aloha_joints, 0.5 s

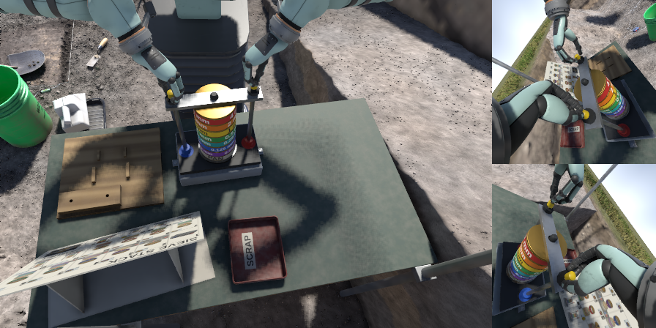R joints 88 57 -69 121 92 -70 60, 439 -39 1051, 0 0 -100, 67 74 0, 18, tips 13 24 104, 18 55 105, 3 55 105. L joints 68 76 -48 127 110 -72 31, 413 151 1067, 0 1 -100, -55 84 1, 0, tips 13 -34 104, 18 -45 106, 3 -43 105. Torso joints 269. Base. Camera 900 89 1587, -46 6 -89, 4 100 4
[1.191, 1.329, -0.837, 2.220, 1.922, -1.254, 0.543, 0.00, 0.013, -0.034, 0.104, 0.018, -0.045, 0.106, 0.003, -0.043, 0.105, 1.532, 0.997, -1.211, 2.109, 1.599, -1.222, 1.046, 0.22, 0.013, 0.024, 0.104, 0.018, 0.055, 0.105, 0.003, 0.055, 0.105, 0.269, 0.000, 0.000, 0.000]

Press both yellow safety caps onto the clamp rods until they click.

[1.186, 1.328, -0.837, 2.221, 1.917, -1.251, 0.541, 0.00, 0.013, -0.038, 0.104, 0.018, -0.039, 0.105, 0.003, -0.042, 0.105, 1.561, 1.009, -1.199, 2.101, 1.648, -1.234, 1.033, 0.17, 0.013, 0.027, 0.104, 0.017, 0.051, 0.105, 0.004, 0.052, 0.105, 0.269, 0.000, 0.000, 0.000]
